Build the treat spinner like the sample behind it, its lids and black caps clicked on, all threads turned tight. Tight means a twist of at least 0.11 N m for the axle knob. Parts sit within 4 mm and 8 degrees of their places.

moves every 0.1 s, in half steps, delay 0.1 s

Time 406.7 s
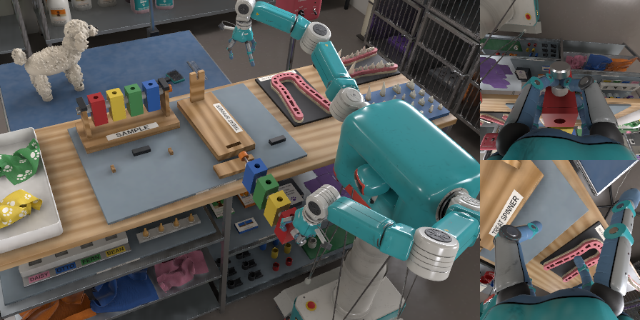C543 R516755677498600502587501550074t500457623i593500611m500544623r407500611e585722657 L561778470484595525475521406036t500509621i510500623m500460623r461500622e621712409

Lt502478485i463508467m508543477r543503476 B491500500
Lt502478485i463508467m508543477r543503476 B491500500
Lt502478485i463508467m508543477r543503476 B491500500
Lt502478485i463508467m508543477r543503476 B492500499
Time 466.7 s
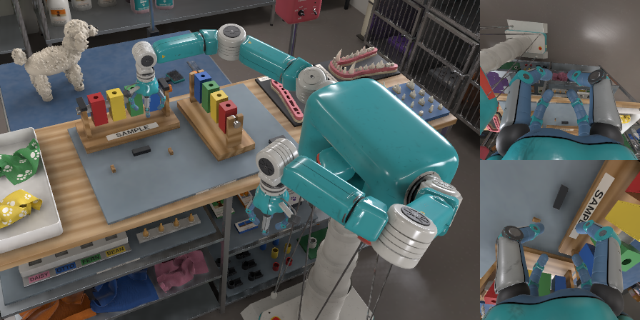C543 R434764588497600503478496597062t500462623i538500623m500537623r463500623e505704610 L531723433501600501477501403036t500524623i525500623m500475623r475500624e588673390

R474600472511392498500t500505500i495500500m500496500r503500500
R476598473513396496500t500502500i499500500m500499500
R480588478510412496500t500499501i504500502
R485572484507434496500i502500501
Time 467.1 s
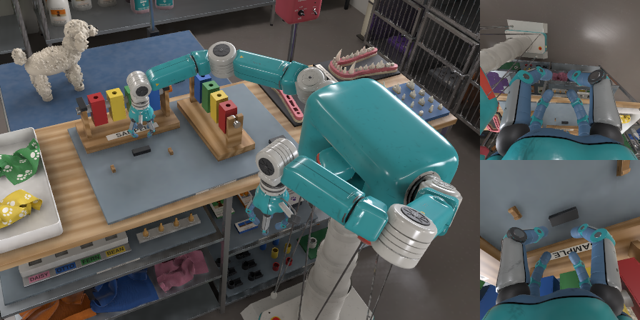C543 R427788582495599510412491547052t500467623i532500623m500532623r468500623e498718598 L531723433501600501477501403036t500524623i525500623m500475623r475500624e588673390

R492548491506460497500
R499526496503482500500
R500508500
R501500501
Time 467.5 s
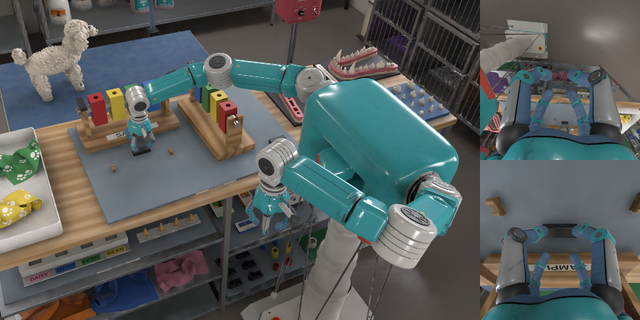C543 R426796580494599511405491529052t500467623i533500623m500533623r467500623e497723594 L531723433501600501477501403036t500524623i525500623m500475623r475500624e588673390

R501496501500500500500
R503496500
R503498500
R501504501
R500512503
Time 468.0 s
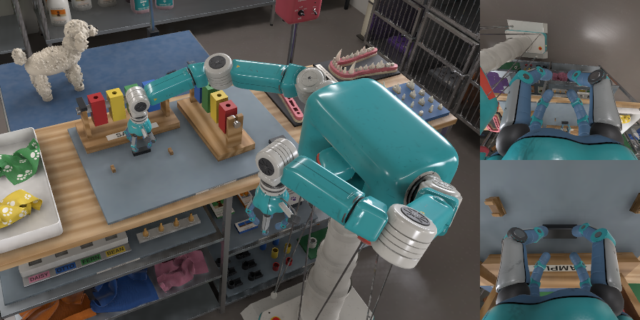C543 R426796580494599511405491529052t500467623i533500623m500533623r467500623e497723594 L531723433501600501477501403036t500524623i525500623m500475623r475500624e588673390

R501522501
R501528501
R501526501
R501522501
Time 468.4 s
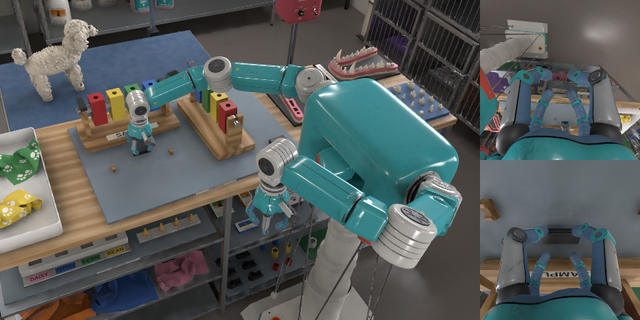C543 R426802581494599511405491529052t500467623i533500623m500533623r467500623e496726592 L531723433501600501477501403036t500524623i525500623m500475623r475500624e588673390

R501516501
R501508501
R501502501
R501502501503500500500
